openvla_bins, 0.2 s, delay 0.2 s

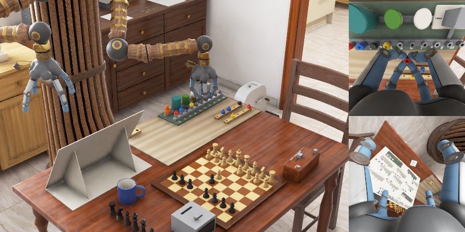R -503 -70 2060, 0 87 50, 70 -36 62, 195, tips 0 -110 179, 109 0 179, 0 109 179, -109 0 179. L 149 -101 2598, 2 87 49, -4 -48 87, 14, tips 0 18 176, 17 3 174, -3 -16 175, -17 -3 175. Base. Camera 2042, -1 -87 -49

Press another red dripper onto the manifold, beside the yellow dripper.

128 128 128 128 128 128 255 128 128 128 128 128 128 128 128 128 128 128 128 124 130 129 128 128 128 1 128 129 129 131 128 130 128 125 130 126 128 130 128 128 128
